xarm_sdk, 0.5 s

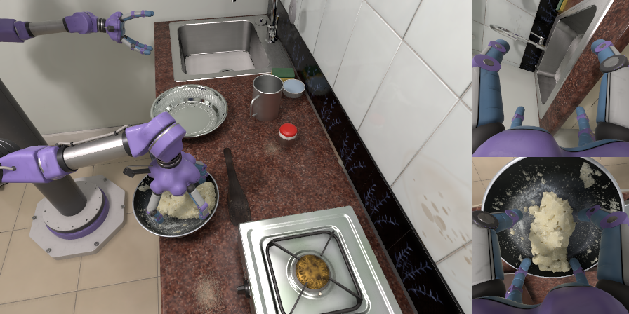R 582 -597 876, 3 -2 -100, 85 53 1, 146, tips 0 -83 179, 83 0 179, 0 83 179, -82 0 179. L 616 284 905, 96 -21 -20, -27 -91 -32, 195, tips 0 110 179, 110 0 179, 0 -110 179, -110 0 179. Camera 581 -1064 1634, 20 59 -78, 95 -31 2
right.set_servo_cartesian([581.6, -596.8, 875.6, 179.2, 1.8, 122.1])
right.set_gripper_position(634)
right.move_thumb(0.0, -82.7, 179.0)
right.move_index(82.6, 0.0, 179.0)
right.move_middle(-0.2, 82.5, 179.2)
right.move_ring(-82.4, -0.2, 178.8)
left.set_servo_cartesian([616.5, 284.4, 904.8, -122.2, -67.9, -72.2])
left.set_gripper_position(850)
left.move_thumb(0.0, 109.8, 178.8)
left.move_index(109.9, 0.0, 178.8)
left.move_middle(0.0, -109.9, 178.8)
left.move_ring(-109.9, 0.0, 178.8)

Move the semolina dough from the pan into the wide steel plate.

right.set_servo_cartesian([581.3, -597.3, 873.2, 179.1, 1.8, 122.1])
right.set_gripper_position(494)
right.move_thumb(0.0, -64.8, 179.1)
right.move_index(62.8, 0.0, 179.0)
right.move_middle(-0.3, 64.4, 179.2)
right.move_ring(-62.7, -0.2, 178.9)
left.set_servo_cartesian([616.5, 284.4, 904.7, -122.2, -67.9, -72.2])
